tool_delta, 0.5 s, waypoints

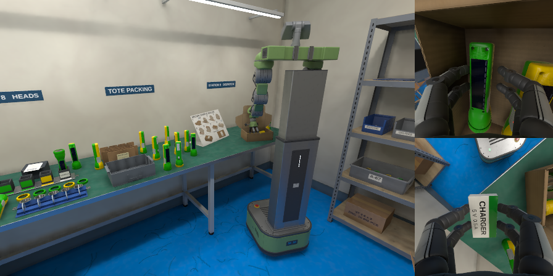R 779 503 1939, 0 100 0, -100 0 7, 45, tips 18 -31 146, 18 30 146, -18 30 146, -18 -30 146. L 455 623 1887, 6 95 -30, -18 31 93, 48, tips 19 32 146, 18 -32 147, -18 -33 147, -18 33 147. Base. Camera 654, 0 32 95, 100 1 0

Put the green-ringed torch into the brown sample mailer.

R506544500500500495485t500509498i500486497m500486497r500514497 L504489428495500500503t500502501i500498500m500500500r500501500
